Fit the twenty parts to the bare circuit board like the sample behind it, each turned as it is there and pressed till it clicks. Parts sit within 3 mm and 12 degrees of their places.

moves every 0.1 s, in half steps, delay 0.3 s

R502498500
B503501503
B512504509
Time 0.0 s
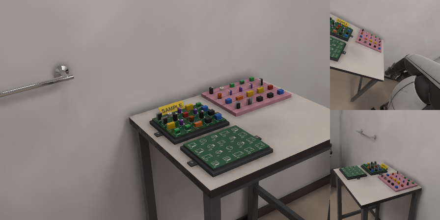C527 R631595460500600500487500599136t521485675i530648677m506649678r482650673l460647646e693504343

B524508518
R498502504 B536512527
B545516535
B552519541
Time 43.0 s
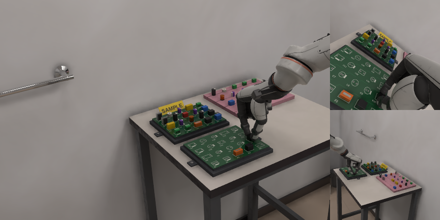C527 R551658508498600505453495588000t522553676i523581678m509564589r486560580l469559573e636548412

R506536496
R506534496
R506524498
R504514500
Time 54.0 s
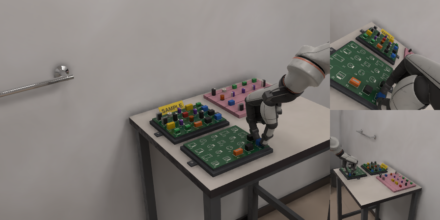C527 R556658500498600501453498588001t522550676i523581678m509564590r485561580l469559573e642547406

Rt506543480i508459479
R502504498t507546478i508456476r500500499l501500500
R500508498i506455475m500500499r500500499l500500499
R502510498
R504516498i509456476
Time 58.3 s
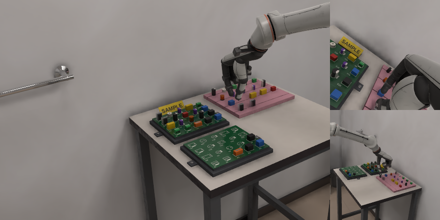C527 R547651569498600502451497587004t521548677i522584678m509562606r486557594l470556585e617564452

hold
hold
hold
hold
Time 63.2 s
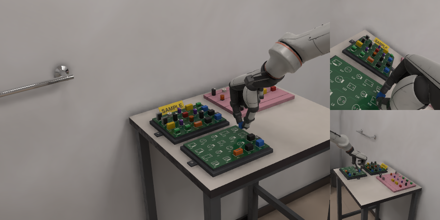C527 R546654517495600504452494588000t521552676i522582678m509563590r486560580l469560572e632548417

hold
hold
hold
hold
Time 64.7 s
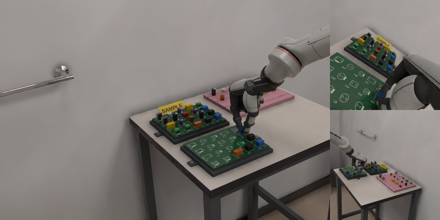C527 R546656517495600503452495588000t521552676i522582678m509563590r486560580l469560572e631549418

R502504498
R502504500
R502504500
hold
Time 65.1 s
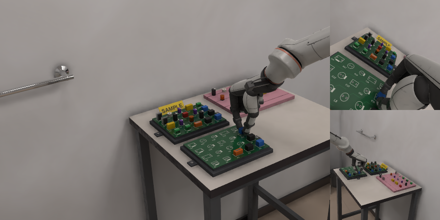C527 R546657517495600503452495587000t521552676i522582678m509563590r486560580l469560572e631549418

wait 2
Rt503529489i505471488m500500501l501499501
Rt506544480i509457478r499500501
R502502500t506546477i510455475m500501500r499501500
R502508498t506547477i510454475
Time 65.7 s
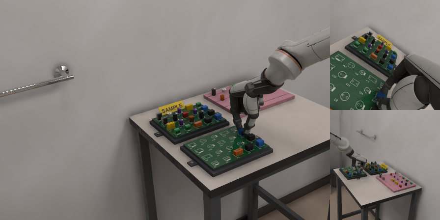C527 R546658517495600503452495587000t521552676i522582678m509563590r486560580l469560572e631549419

R504510498m500500499r500501499l500501499
R504514498m500500499
R504520496
R504524496
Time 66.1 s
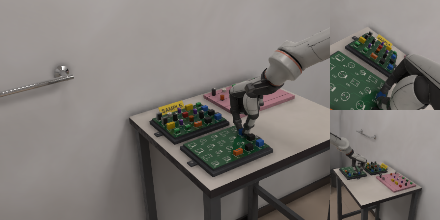C527 R546658517495600503452495587000t521553676i523582678m509564590r485561580l469559573e631549419

R506528496
R506532494
hold
hold
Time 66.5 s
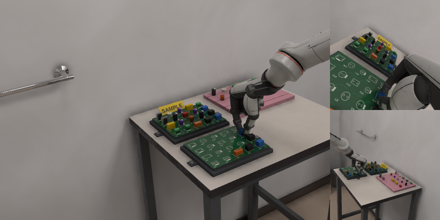C527 R546658517494600504452494587000t521553676i522582678m509564589r486561580l469560572e631549419

R504524498
R504514500
R502504502
R502496502
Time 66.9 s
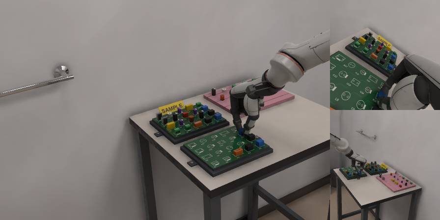C527 R546658517494600505452493587000t521554676i522582678m509564589r486561580l469560572e631549419

R502494502
hold
hold
hold
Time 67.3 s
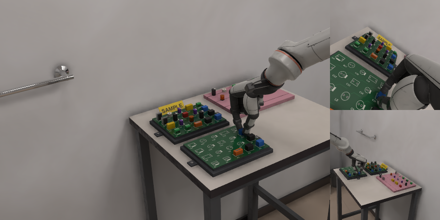C527 R546658517495600503452495587000t521553676i522582678m509564589r486561580l469560572e631549419

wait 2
R502502500
R502508500
R502510498
R504512498
R504516498
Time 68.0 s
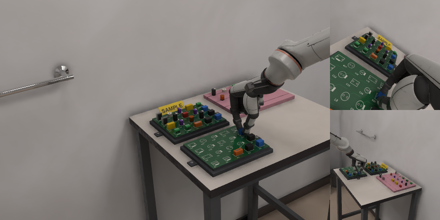C527 R546658517495600503452495587000t521553676i522582678m509564589r486561580l469560572e631549419

R504522496
R506526496
R506530496
R506534494
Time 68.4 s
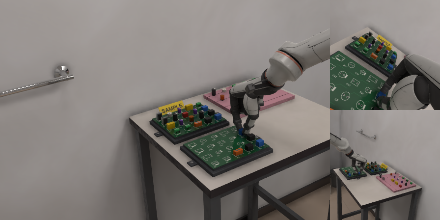C527 R546658517495600504452494587000t521553676i522582678m509564589r486561580l469560572e631549419

R506538494
hold
R506534496
R506526498
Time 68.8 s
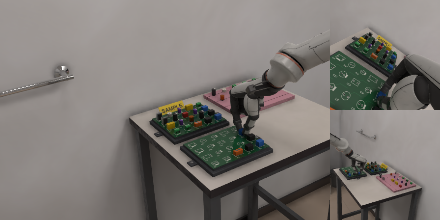C527 R546658517494600505452493587000t521554676i522582678m509564589r486561580l469560572e631549419

R504516498
R504516498
R504516498
hold
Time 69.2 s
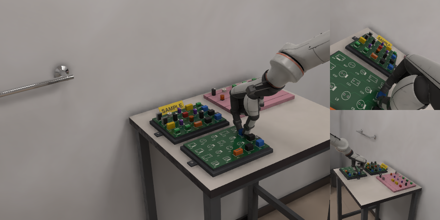C527 R546659517494600504452493587000t521554676i522582678m509564589r486561580l469560572e631549419

hold
R502508500
R502500502
R502496502
R502492502
hold
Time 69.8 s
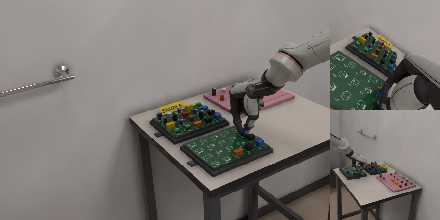C527 R546658517495600504452494587000t521553676i522582678m509564589r486561580l469560572e631549419

hold
R502494502t504536485i507464483
R502496502t501513496i502487496
Rt500499500i500501500
R502496500i500502500
Rt500499500i500502500
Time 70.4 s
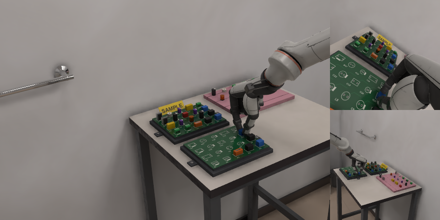C527 R546658517495600503452495587000t521553676i523582678m509564589r486561580l469560572e631549419

Rt500499499i500502499
Rt500498499i499503499
R502496500i499502500
R502480502i499500501
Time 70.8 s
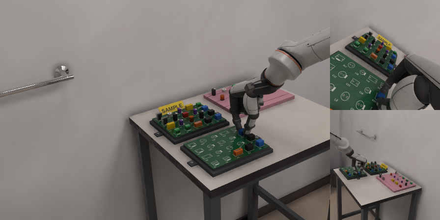C527 R546658517495600503452495587003t521550677i523584679m509564589r486561580l469560572e631549419

R506464508m500497504r500499502l501497503
R520464533t500500501i500498500m500499505r500497509l500498504
R533474562m500499511r500499507l501497508
R548486590m500501508r500499504l500499505
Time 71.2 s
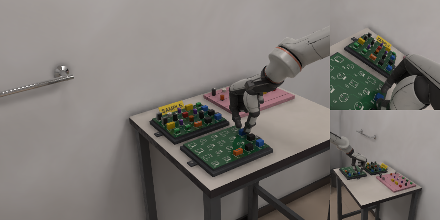C527 R546655518495600503452495587006t521548676i522587679m509564589r486561580l469560572e631549418

R557494605m500500505r500500503
R559500611502500500500m499500503l501500502
R559500613m499500503r500500503l501500502
R559498613502500498500m499500503r500500503l501500502
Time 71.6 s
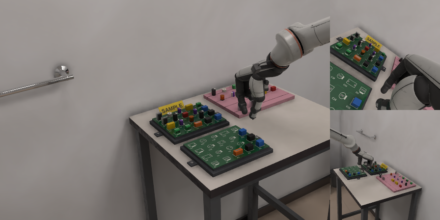C527 R555651533495600503452495587005t521548677i522585679m509562600r486559587l469556580e631549422

R561498613m500500503r500500503l500500502
R561498613m500500503l500500502
R559498611504500500500r500499502l501500502
R559498611m500500501
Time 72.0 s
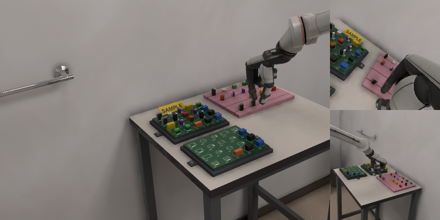C527 R567651557496600502451496587004t521548677i522585679m509562603r486558591l469556582e628554436

R557498607l501499501
R553500600504502498500
R544500582
R531500561504500500500
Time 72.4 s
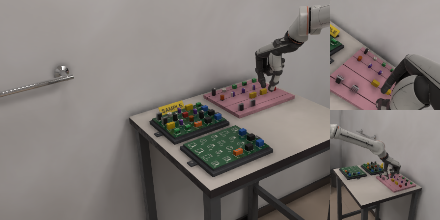C527 R581651582496600502451496587004t521548677i522585679m509562605r486557593l470556584e628562454

R520502539
R511502518
hold
hold
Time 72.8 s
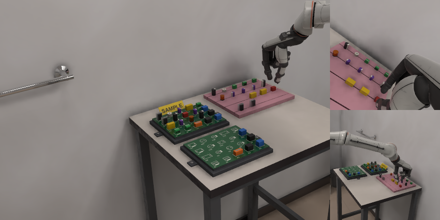C527 R589651598497600503451496587004t521548677i522585679m509562605r486557594l470555585e630573468

R498498498
R498500498
R500512498
R502522498
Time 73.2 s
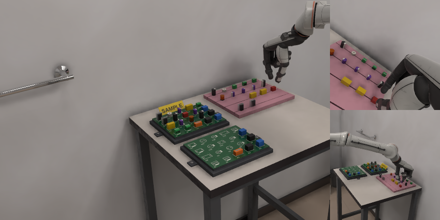C527 R590651599497600504451495587004t521548677i522585679m509562605r486557594l470555585e630574469

R502530498
R502530498
R500526498
R500518498
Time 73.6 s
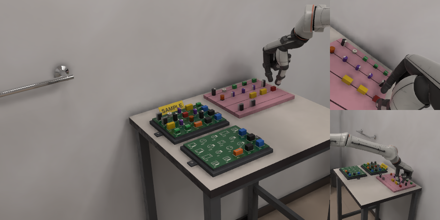C527 R590655599497600504451495587004t521548677i522585679m509562605r486557594l470555585e630575469

hold
hold
hold
Rt501503500i501496500
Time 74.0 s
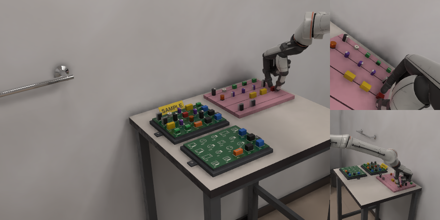C527 R590660599497600504451495587004t521548677i522585679m509562605r486557594l470555585e630576470

Rt501505500i501494500
Rt500505500i501493500
Rt500502500i500498499
Rt500505498i501492497m500500499r500500499l500500499
R502500498t501512496i502486495m500499495r500500496l501501497
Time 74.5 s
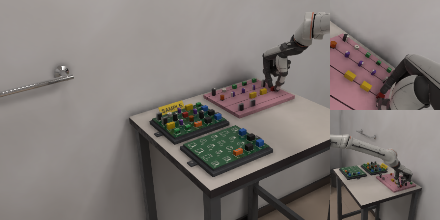C527 R590660599497600504451495587001t521550677i523582679m509562605r486557594l470555585e630575470

Rt502518494i503482494l501501496
Rm500500495r500500496l501501496
Rm500500495r500500496l501501496
Rr500500496
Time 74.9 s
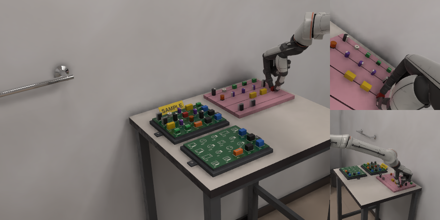C527 R590660599497600504451495587000t521551676i523580678m509562604r486557592l470555583e630575470

Rm500500496r500501496l500501497
R500496498m500500496r500501496l500500497
R500482498
R500466496m500500496r499501496l500501497
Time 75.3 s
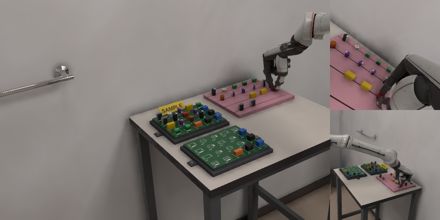C527 R590660599497600504451495587000t521552676i523580678m509562597r486557587l470557578e630575470

R493450484
R480446469m500501496r499501497l500501498
R459458438r500502498l500501498
R444480411
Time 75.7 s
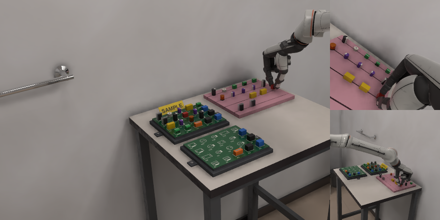C527 R590657599497600504451495587000t521552676i523579678m509562593r486558583l470557575e630575470

R435492395
R435496395
R433498395
R433500395
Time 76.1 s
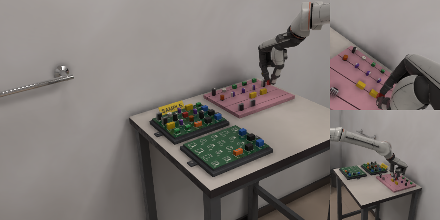C527 R582649587497600504451494587000t521552676i523579678m509563590r486560580l469559572e629566459

R435498397
R435498399
R435498397
R435500397
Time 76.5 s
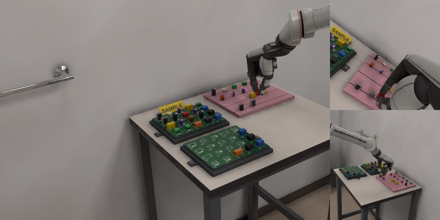C527 R567649565497600505451494587000t521552676i523579678m509563589r486560580l469559572e627556443

R435500397
R435500397
R435498397
R435498397
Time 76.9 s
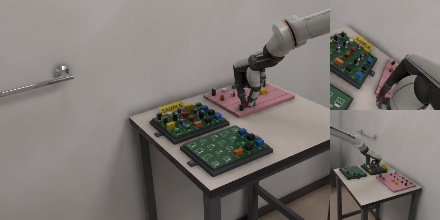C527 R552649543497600505451494587000t521552676i523579678m509563589r486560580l469559572e627552430

R442500409
R452506422
R467520445
R480530469
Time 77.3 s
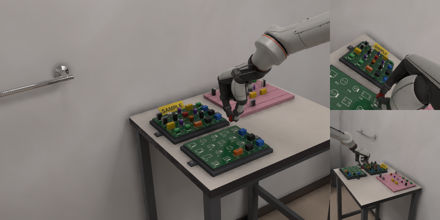C527 R538649521497600505451494587000t521552676i523579678m509563589r486560580l469559572e627550421

R493532486
R500522496498500500500
R502510498
hold
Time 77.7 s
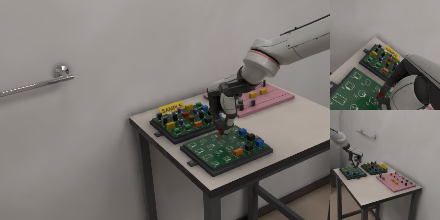C527 R529653508497600505451494587000t521552676i523579678m509563589r486560580l469559572e626550419

hold
hold
R502500502500506500500
R502500502500510500500
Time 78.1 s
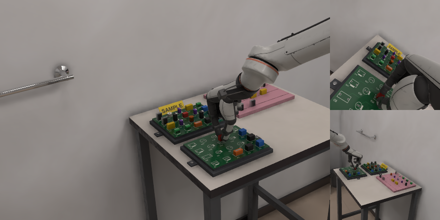C527 R529656508497600504451495587000t521552676i523579678m509563589r486560580l469559572e625550420

R502502500500508500500
R504502500
R504504500
R502504500
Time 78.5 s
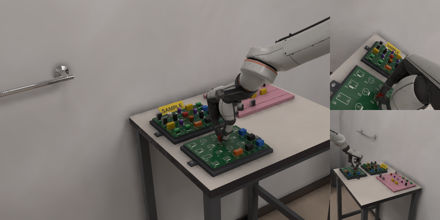C527 R529656508498600504455495589000t521552676i523579678m509563589r486560580l469559572e624550420

R502504500
R502506500
hold
hold
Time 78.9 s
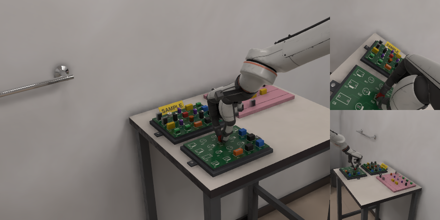C527 R529657508498600504456495589000t521552676i523579678m509563589r486560580l469559572e624550420

Rt503522492i503479492m500501500l501500501
Rt505536484i506465483m500500501r500500501
R502504500t507546477i509456476r499501501
R504508500i509455475r499501500
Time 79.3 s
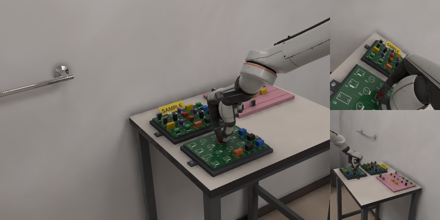C527 R529658508498600504456495589000t521552676i523579678m509563589r486560580l469559572e623550420

R504512498i509454474m500501499
R504516498r500501499l500500499
R504520498
R506524498
